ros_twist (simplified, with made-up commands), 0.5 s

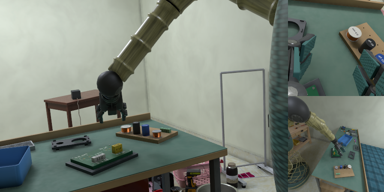R 885 -243 135, 54 -55 -63, -72 -70 0, 74. Camera -1 696 421, 60 -78 -17, -80 -60 -8

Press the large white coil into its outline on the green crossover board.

twist: {linear: {x: 0.069, y: -0.145, z: -0.001}, angular: {x: 0.01, y: 0.00, z: 0.73}}
gripper: {position: 0.074}
